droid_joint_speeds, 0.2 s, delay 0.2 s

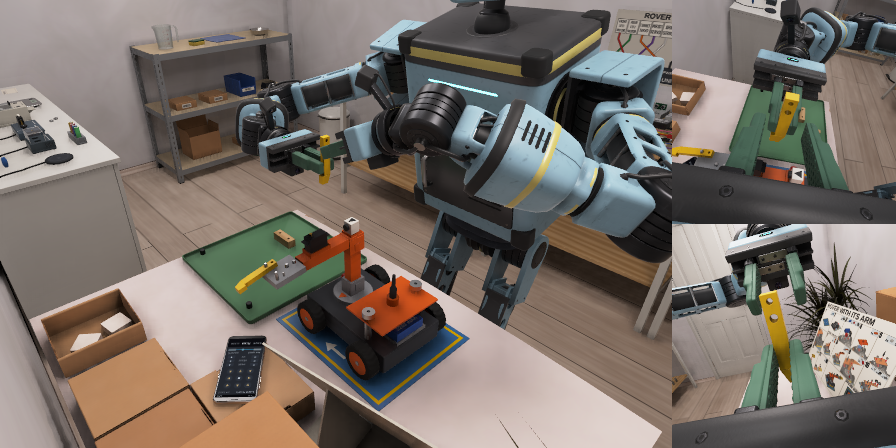R joints 81 44 -71 101 -23 37 -79, 471 -26 1180, -1 100 1, 100 1 0, 13. L joints 94 39 -65 100 120 -56 -35, 473 22 1226, 1 -90 -44, -100 -1 -1, 36. Torso joints 496. Base. Camera 945 579 1517, -55 -66 -51, -76 65 -2

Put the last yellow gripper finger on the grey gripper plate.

[0.00, 0.00, 0.00, 0.01, 0.00, -0.01, 0.00, 1.00, -0.02, -0.08, -0.04, -0.01, -0.08, 0.07, 0.05, 0.67, 0.000, 0.000, 0.000, 0.00]
